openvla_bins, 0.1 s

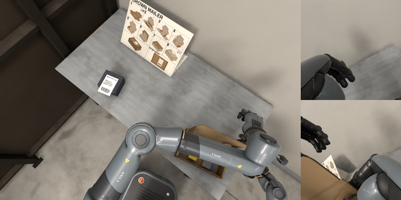R 387 203 813, -90 -38 21, 43 -86 28, 1, tips 17 31 122, 24 48 124, 6 50 124, -13 52 120. L 383 114 725, -1 30 96, -44 86 -27, 53, tips 17 -12 123, 27 -81 124, 6 -81 124, -16 -81 121. Base. Camera 1827, 1 -31 -95

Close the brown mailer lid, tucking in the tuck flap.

128 128 128 128 128 128 0 128 128 128 128 128 128 128 128 128 128 128 128 124 136 127 129 129 126 141 128 128 128 128 128 128 128 128 128 128 128 128 128 128 128
